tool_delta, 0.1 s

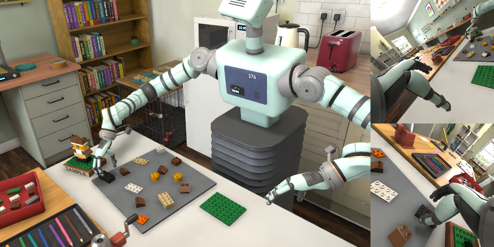R -327 675 903, 16 98 -12, -58 -1 -81, 50, tips 13 8 105, 18 71 105, 3 71 105. L 232 538 568, -35 91 20, 92 30 26, 81, tips 13 10 103, 18 -89 104, 3 -90 105. Base. Camera 739, -2 48 88, 100 5 0

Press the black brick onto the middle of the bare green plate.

R483503497500500500501t500500500i500500500m500500500 L500500500t500500500i500500500m500500500 B500500500
